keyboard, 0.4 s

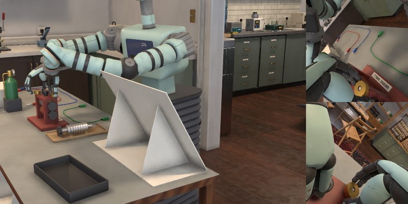R -494 360 1594, 0 100 0, -93 0 -38, 34, tips 13 16 105, 18 62 106, 3 62 105. L -405 359 1532, 1 100 0, 43 0 -90, 33, tips 12 -16 104, 17 -62 105, 4 -62 105. Base. Camera 496, 0 25 97, 100 0 0

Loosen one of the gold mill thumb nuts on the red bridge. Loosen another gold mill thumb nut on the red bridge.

R> x1 thumb 0 1 0 L> a4 f2 thumb 0 -1 0
